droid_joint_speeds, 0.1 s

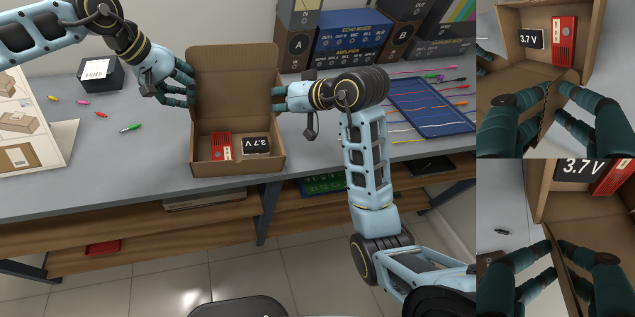R joints 21 11 -3 119 -149 89 101, 563 -164 137, 68 38 -62, -25 93 29, 0, tips 18 -10 129, 19 6 128, -19 10 130, -19 -5 127. L joints 105 34 -101 82 -61 63 133, 565 53 174, 13 -49 -86, 4 87 -49, 1, tips 18 10 130, 19 -7 129, -19 -10 130, -19 5 127. Torso joints 635. Base. Head -7 53. Camera 126 -9 507, 59 -8 -80, -13 -99 0

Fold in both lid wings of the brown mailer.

[-1.19, 0.00, 0.03, 0.30, -0.07, -1.86, -0.79, 1.00, 0.000, 0.000, 0.000, 0.000, -0.011, -0.007, 0.000, 0.000, 0.000, 0.000, 0.009, -0.005, 0.26, 0.55, -0.61, 1.43, -1.85, -1.19, 1.22, 1.00, 0.000, 0.000, 0.000, 0.000, 0.000, 0.000, 0.000, 0.000, 0.000, 0.000, 0.000, 0.000, -0.001, 0.000, 0.000, 0.00, 0.00, 0.00]
